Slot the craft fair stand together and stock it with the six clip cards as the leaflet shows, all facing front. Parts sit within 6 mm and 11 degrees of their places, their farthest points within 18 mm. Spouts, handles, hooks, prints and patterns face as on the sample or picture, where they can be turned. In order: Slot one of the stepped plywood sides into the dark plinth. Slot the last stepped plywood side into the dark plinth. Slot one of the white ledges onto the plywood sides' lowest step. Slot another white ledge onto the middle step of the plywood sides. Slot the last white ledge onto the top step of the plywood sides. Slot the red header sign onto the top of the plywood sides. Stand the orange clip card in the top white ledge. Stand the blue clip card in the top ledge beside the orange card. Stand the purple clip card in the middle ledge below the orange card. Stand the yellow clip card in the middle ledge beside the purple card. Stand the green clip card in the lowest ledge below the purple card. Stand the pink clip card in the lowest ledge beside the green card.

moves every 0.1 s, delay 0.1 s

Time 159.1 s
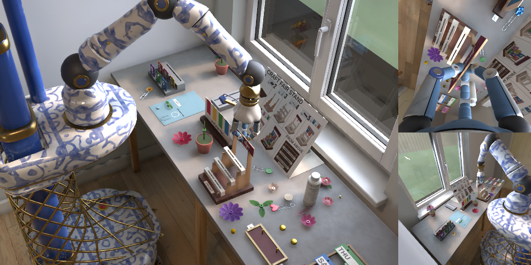C544 R533781540498600498589503545000t500490647i505504646m495504646e471675566

R500504500
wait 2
R500501500t500512493i487492491m513492491
R500500500t500504498i496497497m505497497
Rt500499500i501500500m499500500
Rt500499500i501500500m499500500
Rt500499500i501501500m499501500
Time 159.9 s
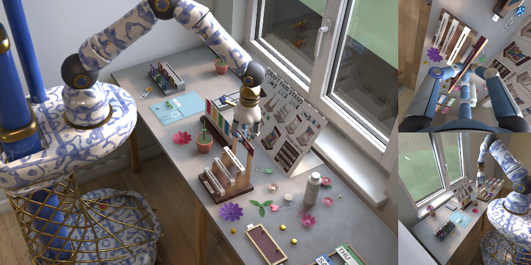C544 R533781540498600498589503545003t500489647i507505646m493505646e471675566

Rt500498499i501501499m498501499
Rt500495500i505503500m495502500
Rt500492499i508504500m492503500
Rt500495500m493503501
Ri505502501
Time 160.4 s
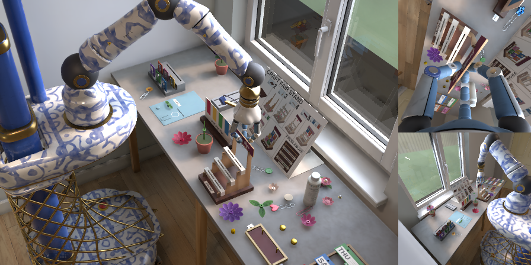C544 R533782540498600498589503545017t500482647i512509646m487508646e471675566

hold
hold
R499490500m499500500
R498482503500500499500
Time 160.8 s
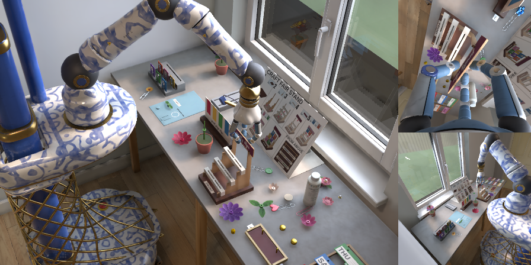C544 R533781540498600498589503545021t500481647i516510647m484509646e471675566

R492481514501500494500
R485486527502500488500
R478490539502500486500
R475494545503499486500
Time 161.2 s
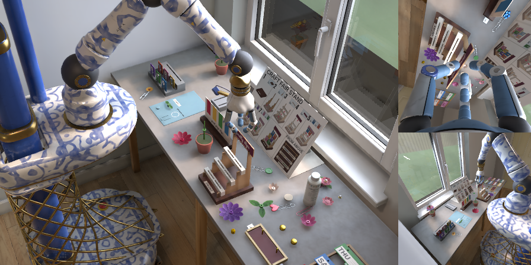C544 R529774548510600500589491545022t500481647i516510647m484509646e462666568

R474496548503499489500
R474497547504499492500
R475498547504500494500
R475498546504500496500
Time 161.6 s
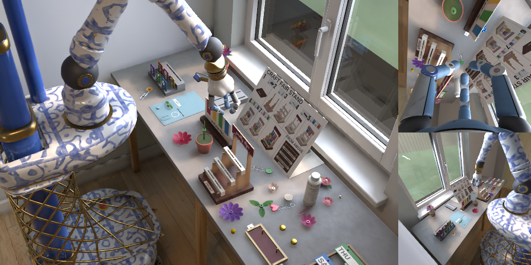C544 R518772569525597505586475545022t500481647i516510647m484509646e447655571

R475499548505499498500
R476499547505499500500
R476499546505499501500
R476500547505498501500e485498513
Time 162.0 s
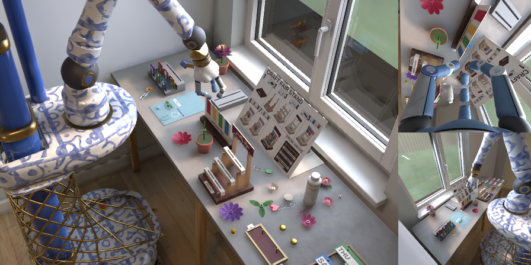C544 R508772589528595511585470544022t500481647i516510647m484509646e438651575

R476500547505499501500e486499513
R476500547505499501500
R476499546505499501500
R476500547505499501500
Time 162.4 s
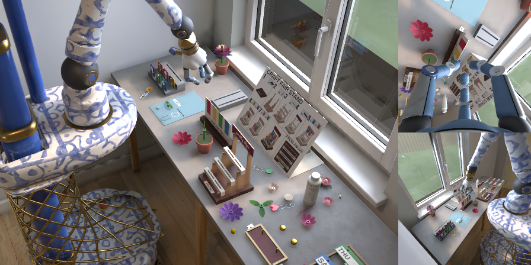C544 R497772610527595519584468543022t500481647i516510647m484509646e431651580

R476501547504499501500
R476502547504499501500
R476504547503499501500
R476507546502499502500
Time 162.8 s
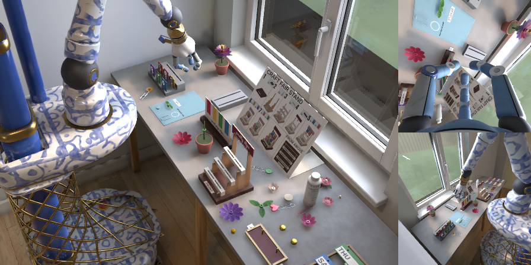C544 R486773631525594524584467542022t500481647i516510647m484509646e427652586

R477510546500499503500
R477512545499499503500
R477515546499499503500e486520534
R478518545498499504500
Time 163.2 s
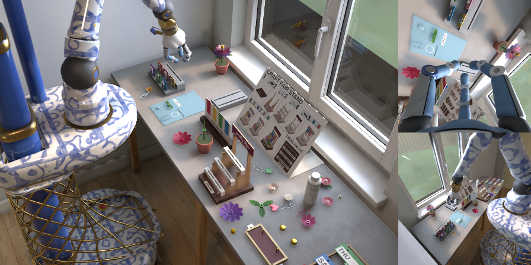C544 R476777651521595524585470544022t500481647i516510647m484509646e421657599

R479520543496499504500
R480522543495500504500
R479525542494500505500
R480526541494500505500
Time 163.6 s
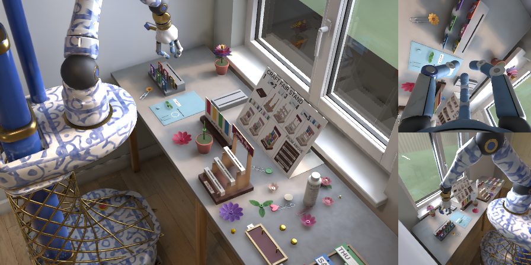C544 R466787669515597517587479546022t500481647i516510647m484509646e415669615

R480527541494500505500
R480527541494500505500
R482529537494499505500
R485529531495499504500
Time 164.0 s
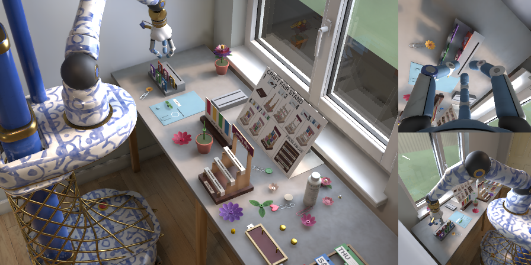C544 R457799687507600506588491547022t500481647i516510647m484509646e413688628

R492526518
R498520507500500501500
R500511501
hold
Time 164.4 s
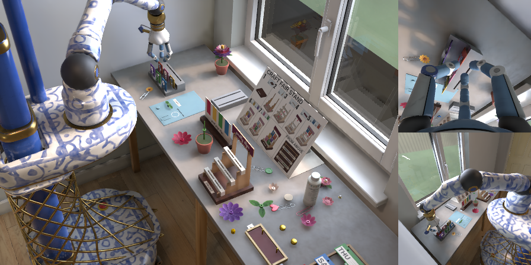C544 R454809693504600502588496548022t500481647i516510647m484509646e415703634

hold
hold
hold
hold
R500506499t500503500i497498500m502499500
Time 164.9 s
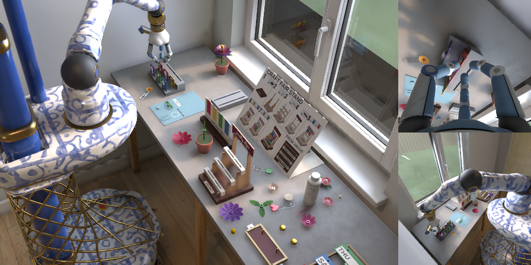C544 R453809693504600503588495548022t500481647i516510647m484509646e415703634

R499513499t500506500i496497500m504498500e496510503
R499515499i495497500e497511503
R499514499t500506500i495497500m504498500
R501508499t500506500i495497500m504498500
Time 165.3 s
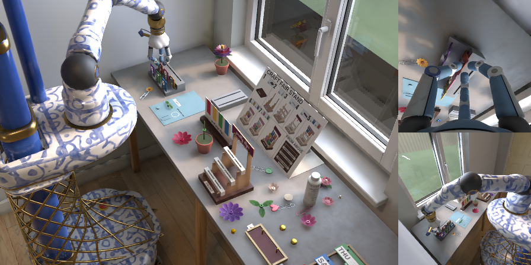C544 R453814693504600503588495548014t500486647i512508647m487508647e414706635

Rt500501499i495496499m504497500
Rt500503498i497497497m502498498
Rt500508496i492494494m507495495
Rt500513494i488492492m511493493
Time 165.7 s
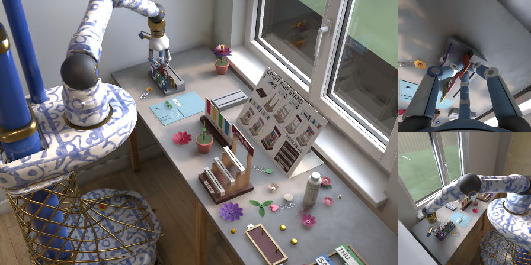C544 R453816693504600503588495548007t500487647i508506647m490506647e414707635

Rt500514493i489491492m511492493
Rm509492494
Ri489491492m510493493
hold
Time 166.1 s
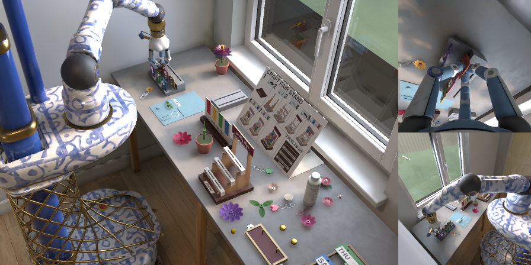C544 R453816693504600503588495548003t500489647i505505645m493505645e414707635

hold
hold
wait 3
R500498500
R500497500
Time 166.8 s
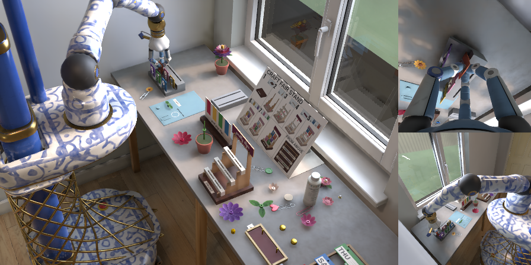C544 R453816693504600503588495548002t500489647i505505645m493505644e414707635

R500497500
R501496500
R501495500
R500494500
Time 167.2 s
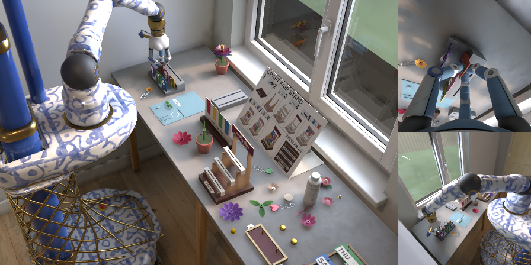C544 R453814693504600503588495548002t500489647i505505645m493505644e414707635

R500492500
R500492500
R500493500
R500495500
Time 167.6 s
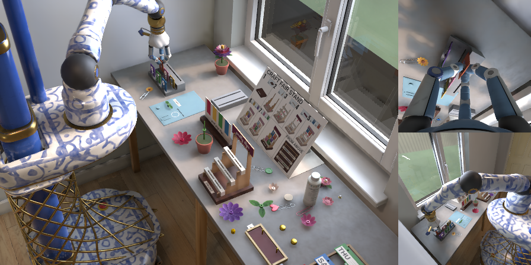C544 R453812693504600503588495548002t500489647i505505645m493505644e414705634

R500497500
hold
hold
R498490495502500499500t500511494i491492494m509494495
